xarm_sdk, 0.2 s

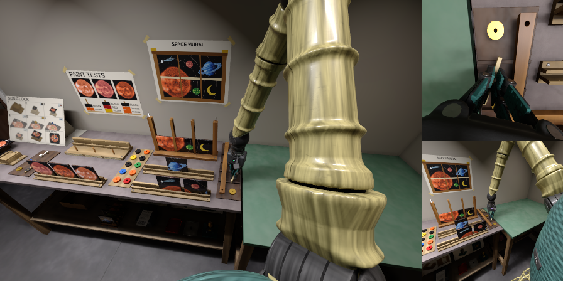R 488 -494 26, 0 -1 -100, 89 45 0, 6. Base. Head -38 37. Camera 121 -55 661, 63 -49 -60, -62 -79 0
arm.set_servo_cartesian([487.7, -494.2, 26.3, -179.8, 0.7, 116.8])
arm.set_gripper_position(48)
base.move(0.0, 0.0, 0.0)
head.move(-38.0, 37.0)

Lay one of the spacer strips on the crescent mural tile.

arm.set_servo_cartesian([489.1, -493.1, 68.9, -179.8, 0.6, 111.8])
arm.set_gripper_position(0)
base.move(0.1, 0.0, 0.0)
